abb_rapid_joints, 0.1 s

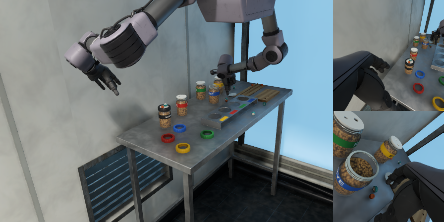R joints -18 12 88 -26 -63 72, 298 -447 82, -15 -5 -99, 50 -86 -3, 70, tips 15 4 124, 24 89 125, 5 89 125, -11 40 66, -27 38 59. L joints -15 64 116 100 -61 -18, 351 330 321, -32 -38 -87, -77 64 0, 96, tips 15 12 123, 26 -105 124, 5 -106 125, -16 -106 122, -40 -102 103. Torso joints 742. Base. Camera -560 1018 687, 63 -67 -39, -75 -66 -7
T_ROB_R: MoveAbsJ [-17.6,12.4,88.0,-26.0,-63.3,72.1], vmax, fine, tool0;
T_ROB_R: g_MoveTo 69.7;
T_ROB_R: Set_thumb [15.4,4.4,124.5];
T_ROB_R: Set_index [24.4,89.3,125.4];
T_ROB_R: Set_middle [5.0,89.1,125.3];
T_ROB_R: Set_ring [-11.3,39.8,66.0];
T_ROB_R: Set_little [-27.0,37.6,59.3];
T_ROB_L: MoveAbsJ [-14.8,64.3,115.7,100.3,-60.6,-18.3], vmax, fine, tool0;
T_ROB_L: g_MoveTo 96.0;
T_ROB_L: Set_thumb [15.1,12.0,123.1];
T_ROB_L: Set_index [25.9,-105.4,124.4];
T_ROB_L: Set_middle [5.0,-106.2,125.3];
T_ROB_L: Set_ring [-16.1,-106.3,121.7];
T_ROB_L: Set_little [-39.7,-102.0,103.2];
Set_torso [741.7];
Set_base [0.0,0.0,0.0];

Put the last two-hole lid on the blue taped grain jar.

T_ROB_R: MoveAbsJ [-12.5,18.3,78.2,-20.6,-58.0,72.1], vmax, fine, tool0;
T_ROB_R: g_MoveTo 69.6;
T_ROB_R: Set_thumb [15.4,4.7,124.5];
T_ROB_R: Set_index [24.1,89.5,125.4];
T_ROB_R: Set_middle [5.0,89.5,125.3];
T_ROB_R: Set_ring [-11.4,40.0,65.8];
T_ROB_R: Set_little [-27.3,37.7,59.5];
T_ROB_L: MoveAbsJ [-14.8,64.4,115.7,100.4,-60.6,-18.3], vmax, fine, tool0;
T_ROB_L: Set_thumb [15.0,11.9,123.1];
